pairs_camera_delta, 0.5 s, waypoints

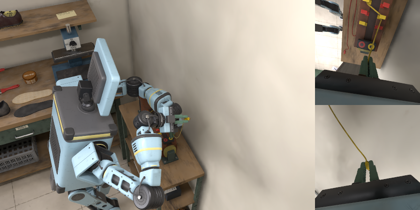R 124 64 1375, 89 -1 46, -6 -99 10, 11. L 83 177 1755, -1 69 72, 93 -27 27, 2. Base. Camera 1617, 0 -69 -73

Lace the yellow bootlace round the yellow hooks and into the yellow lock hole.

R: position x=+0 y=+0 z=-1 rotation rx=+0.0 ry=+0.0 rz=+0.0 grip=-11 | L: position x=+0 y=+0 z=+0 rotation rx=+0.1 ry=+0.2 rz=-0.2 grip=-2 | base forward=+0 left=+0 turn_left=+0.0
